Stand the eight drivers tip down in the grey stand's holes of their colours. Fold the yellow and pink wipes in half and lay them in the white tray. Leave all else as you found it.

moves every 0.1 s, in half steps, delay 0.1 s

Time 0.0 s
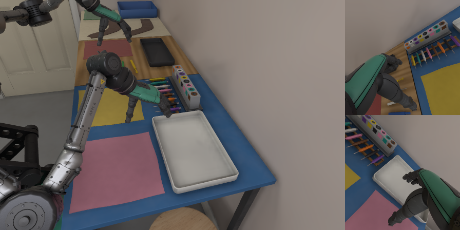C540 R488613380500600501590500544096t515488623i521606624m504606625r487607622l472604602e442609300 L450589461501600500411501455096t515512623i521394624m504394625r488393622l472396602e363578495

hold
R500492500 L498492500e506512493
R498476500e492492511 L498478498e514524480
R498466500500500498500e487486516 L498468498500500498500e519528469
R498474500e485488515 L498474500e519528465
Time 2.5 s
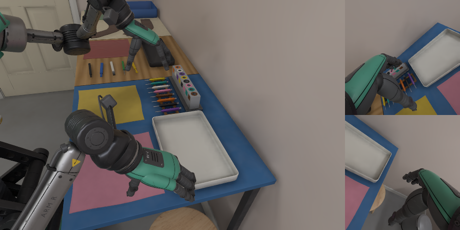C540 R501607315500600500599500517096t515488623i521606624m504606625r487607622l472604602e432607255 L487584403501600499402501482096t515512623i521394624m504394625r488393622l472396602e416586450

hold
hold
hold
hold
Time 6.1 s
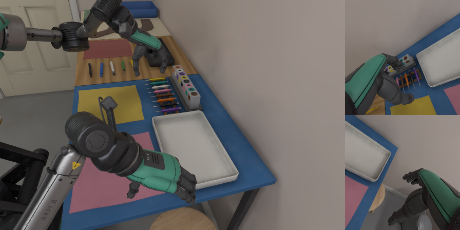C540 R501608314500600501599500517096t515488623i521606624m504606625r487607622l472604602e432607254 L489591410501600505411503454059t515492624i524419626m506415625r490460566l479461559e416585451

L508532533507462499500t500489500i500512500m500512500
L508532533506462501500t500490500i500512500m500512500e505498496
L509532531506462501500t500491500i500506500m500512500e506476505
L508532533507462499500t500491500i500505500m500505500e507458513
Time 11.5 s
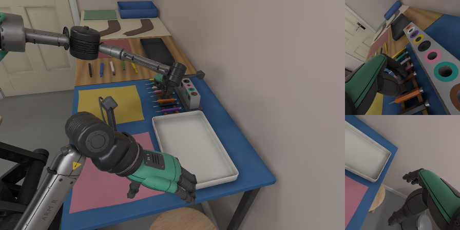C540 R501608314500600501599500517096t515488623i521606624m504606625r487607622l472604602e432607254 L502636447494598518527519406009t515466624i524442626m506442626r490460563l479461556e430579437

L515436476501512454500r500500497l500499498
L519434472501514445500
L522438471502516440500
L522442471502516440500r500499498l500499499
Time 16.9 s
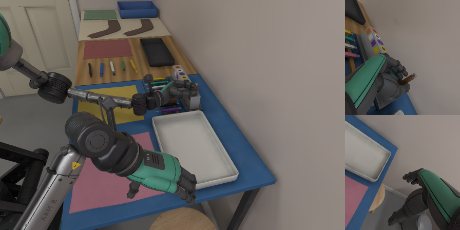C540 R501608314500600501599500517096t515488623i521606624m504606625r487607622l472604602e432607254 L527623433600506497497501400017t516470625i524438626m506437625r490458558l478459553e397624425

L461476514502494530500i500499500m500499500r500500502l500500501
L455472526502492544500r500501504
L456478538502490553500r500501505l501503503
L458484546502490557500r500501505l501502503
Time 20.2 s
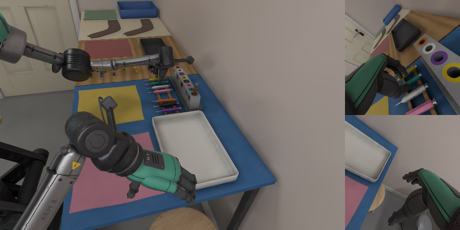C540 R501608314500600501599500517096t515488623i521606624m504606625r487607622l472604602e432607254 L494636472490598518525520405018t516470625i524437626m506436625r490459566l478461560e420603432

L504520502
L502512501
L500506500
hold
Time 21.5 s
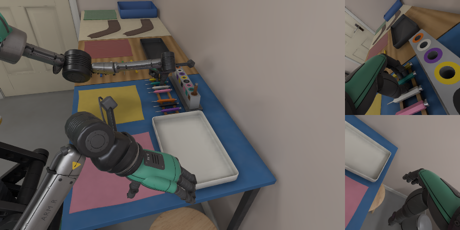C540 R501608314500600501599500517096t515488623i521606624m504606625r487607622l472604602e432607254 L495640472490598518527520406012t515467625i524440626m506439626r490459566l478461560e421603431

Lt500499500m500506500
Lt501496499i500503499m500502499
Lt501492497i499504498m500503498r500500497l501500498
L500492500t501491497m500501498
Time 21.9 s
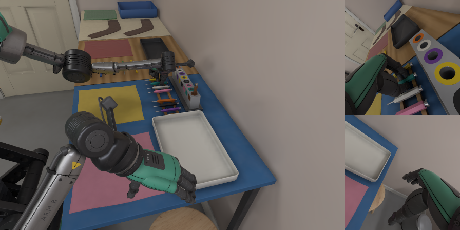C540 R501608314500600501599500517096t515488623i521606624m504606625r487607622l472604602e432607254 L495640472490598518527520406009t515466625i524442626m506441626r490459566l479461559e421603431

L499480497501500498500t500491498i499505499m500504499l501500497
L505462491501502489500m500504499r500500497
L513446475499508475500t501493498l500500498
L520436461500512460500
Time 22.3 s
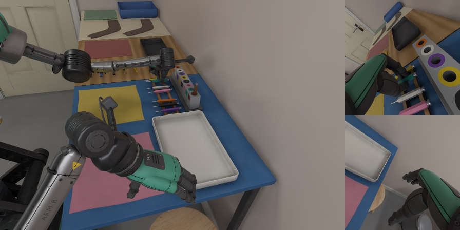C540 R501608314500600501599500517096t515488623i521606624m504606625r487607622l472604602e432607254 L496633470499598518527517405008t515465625i524442626m507441626r490460562l479461556e419604432

L524436449502514447500i499505498m499505498r500500497l500499498e461534511
L527438444501514442500e461534507
L529440443500514439500e464534500
L530446446502516440500m500504498r499499499l500499499e462534494
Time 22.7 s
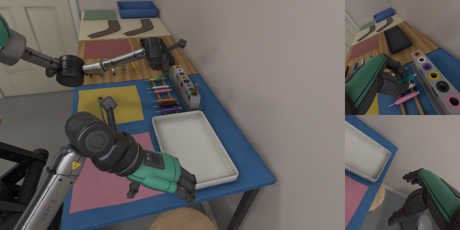C540 R501608314500600501599500517096t515488623i521606624m504606625r487607622l472604602e432607254 L503619459540590517522508403008t515465624i524443626m506441626r491460559l479460554e411611434

L530458446502516440500e459534492
L529468448502516440500e455534491
L528476449500516439500e453534491
L527478451501516437500e454532492
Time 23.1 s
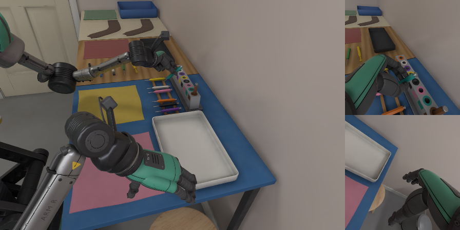C540 R501608314500600501599500517096t515488623i521606624m504606625r487607622l472604602e432607254 L511611448576564511513502401008t515465624i524443626m506441626r490459559l478459553e402618432

L529480452502514438500e459528492
L535486462502514438500
L547494479502516440500
L547502495501514446500
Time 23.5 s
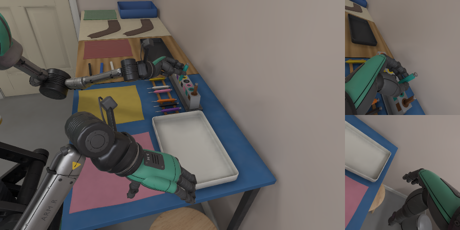C540 R501608314500600501599500517096t515488623i521606624m504606625r487607622l472604602e432607254 L519606440597525502503500400008t515465624i524443626m506441626r490459559l478459553e395623430

L542506506501512458500
L529506510500508473500
L512504506
hold
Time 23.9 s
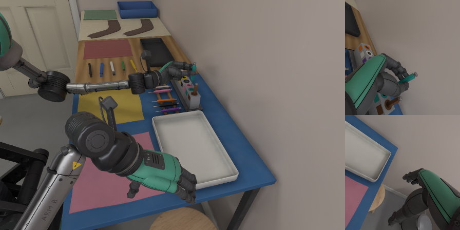C540 R501608314500600501599500517096t515488623i521606624m504606625r487607622l472604602e432607254 L526606440600504496496500400008t515465624i524443626m506441626r490459559l478459553e396623428

hold
hold
L499502502
L499504502496500500500
L499508502494500499500
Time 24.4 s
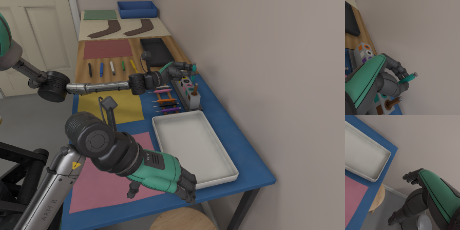C540 R501608314500600501599500517096t515488623i521606624m504606625r487607622l472604602e432607254 L526607440600504496496499400008t515465624i524443626m506441626r490459559l478459553e396624428

L498514499494500499500
L498526499496500500500e495512475
L497534501497500501500e493514470
L498540499e493512470
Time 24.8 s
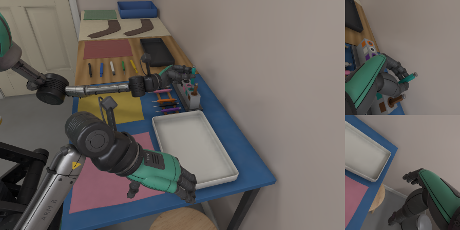C540 R501608314500600501599500517096t515488623i521606624m504606625r487607622l472604602e432607254 L526612440600504496496495400008t515465624i524443626m506441626r490459559l478459553e395626424

L500540500e496512469
L500538500
L498536499
L497526501
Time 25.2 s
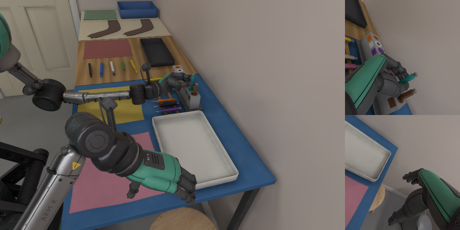C540 R501608314500600501599500517096t515488623i521606624m504606625r487607622l472604602e432607254 L526620440600504496496495400008t515465624i524443626m506441626r490459559l478459553e394628419

L499518502
L500508500
hold
hold
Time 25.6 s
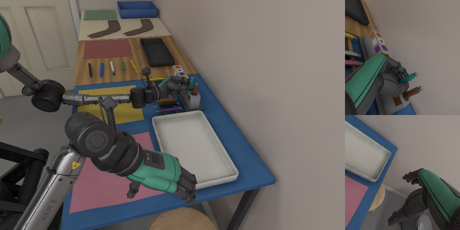C540 R501608314500600501599500517096t515488623i521606624m504606625r487607622l472604602e432607254 L526623440600504496496495400008t515465624i524443626m506441626r490459559l478459553e393628419

hold
Lt501496499i500502499m500502499
Lt500501500i500501500m500501500
Li500499500m500499500
Lt500502500i500498500m500498500
Lt500502500i500497500m500497500
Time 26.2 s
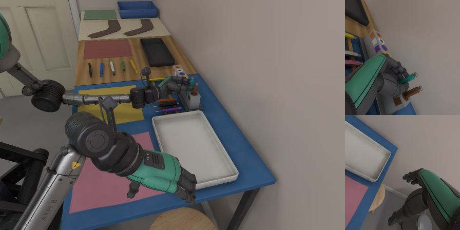C540 R501608314500600501599500517096t515488623i521606624m504606625r487607622l472604602e432607254 L526623440600504496496495400011t515467624i524442626m507440626r490459559l478459553e393628419

Lt500502500i500497500m500497500
Lt500502500i500495500m500497500r500500502l500500502
Li500497500
hold
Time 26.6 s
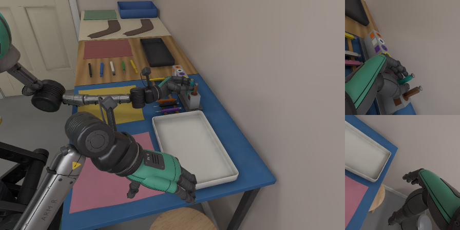C540 R501608314500600501599500517096t515488623i521606624m504606625r487607622l472604602e432607254 L526623440600504496496495400017t514469624i524437626m507437626r490459560l478459554e393628419

Lr500500502l500500502
L493496501500498504500
L481486502501496512500r500500502
L469478504503494524500r500500502l500500502
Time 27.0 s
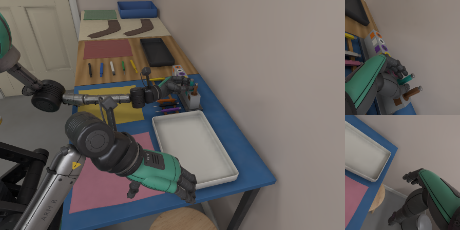C540 R501608314500600501599500517096t515488623i521606624m504606625r487607622l472604602e432607254 L525622441600506497497495400018t514470624i524436626m507436626r490459562l478459557e392628419

L461474507505492539500r500500502
L461476511506492550500r500500502e502492523
L466482514505490556500r500500502l501501501e519484523
L471486517506488559500e537480516
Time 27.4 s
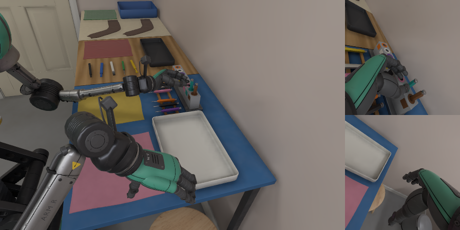C540 R501608314500600501599500517096t515488623i521606624m504606625r487607622l472604602e432607254 L516618443594535503504499400018t514470624i524436626m507436626r490459565l478459558e392627423

L473488518507488560500r500501501
L472490519507488560500
L475494519507488560500l500501501
L477504519507486560500
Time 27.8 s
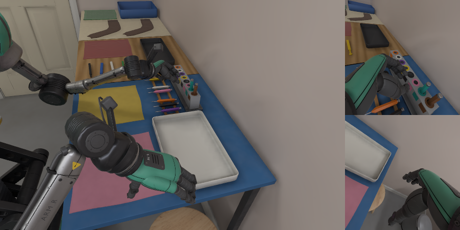C540 R501608314500600501599500517096t515488623i521606624m504606625r487607622l472604602e432607254 L510618447571570513511507401018t515470624i524436626m507436626r490460566l478460559e402622424

L477516519507486560500
L477526519507488562500
L477532518505488561500e547462504
L479534519506486559500
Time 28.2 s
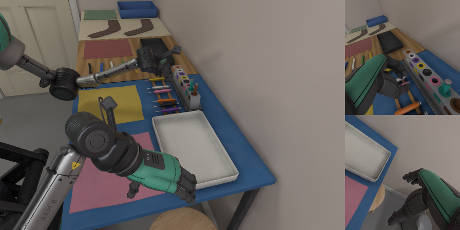C540 R501608314500600501599500517096t515488623i521606624m504606625r487607622l472604602e432607254 L503623451533592522515518403018t515470624i524436626m507436626r490460566l478461560e413614424

L479534519508486558500
L481530515507490553500
L485524512504492540500
L489516508502494526500
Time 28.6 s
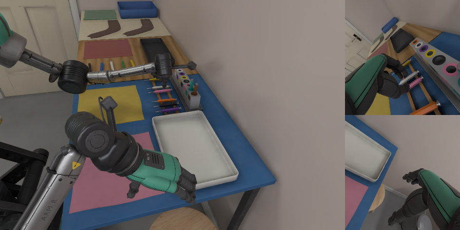C540 R501608314500600501599500517096t515488623i521606624m504606625r487607622l472604602e432607254 L498630455492596527514528405018t515470624i524436626m507436626r490460566l478461560e421607422

hold
hold
hold
hold
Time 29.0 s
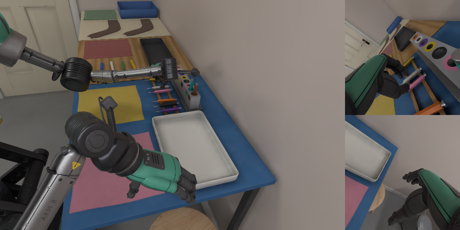C540 R501608314500600501599500517096t515488623i521606624m504606625r487607622l472604602e432607254 L496632455484595528514530406018t515470624i524436626m507436626r490460566l478461560e423606422

L502504501500496496500
L506510501501492494500
L509518500502486492500
L512524499502484492500
L509526500502488492500
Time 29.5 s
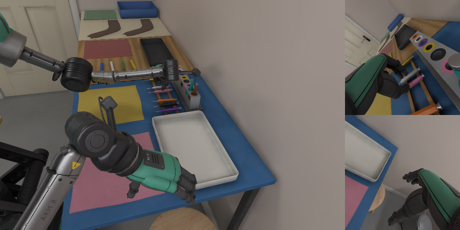C540 R501608314500600501599500517096t515488623i521606624m504606625r487607622l472604602e432607254 L498635455486595527522530407018t515470624i524436626m507436626r490460566l478461560e425604419

L506526501
L502520501501498498500
L502514501
hold
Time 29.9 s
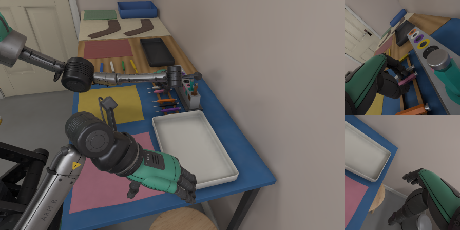C540 R501608314500600501599500517096t515488623i521606624m504606625r487607622l472604602e432607254 L499639456488595528527530408018t515470624i524436626m507436626r490460566l478461560e426604417

hold
hold
Lt500495500i500507500m500506500
hold
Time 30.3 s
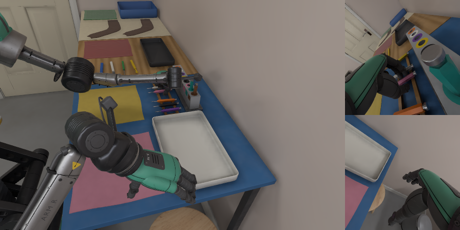C540 R501608314500600501599500517096t515488623i521606624m504606625r487607622l472604602e432607254 L499640456488595528527530408017t515469624i524438626m507437626r490460566l478461560e426604417

Lt500495500i499507499m500506499
Lt501500500i499506499m500504499
Lt501495499i499504499l501500499
Lt501492497m499503498r500500497l501500497
